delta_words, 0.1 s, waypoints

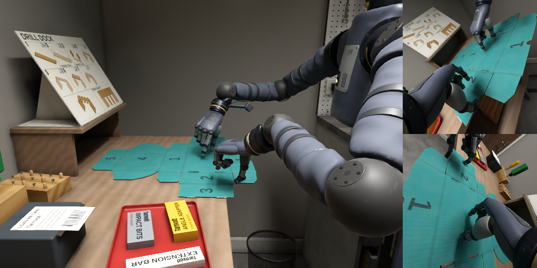R 22 333 979, -17 98 8, -45 0 -89, 33, tips 15 13 127, 16 80 128, 6 43 69, -10 40 61, -21 39 56. L 71 324 755, -22 96 20, 70 29 -66, 36, tips 16 -12 122, 15 -81 121, 6 -44 74, -10 -40 66, -21 -39 59. Base. Camera 339, 0 27 96, 100 0 0

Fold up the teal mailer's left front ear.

R up 1 open 29t499480497i499520497m500500505r500501504l500500504 L right 15 down 6 away 3 tipaway 4 cw 5 tipleft 3 open 1t499500490i500501489m500499501r500499501l500500499 B500500500
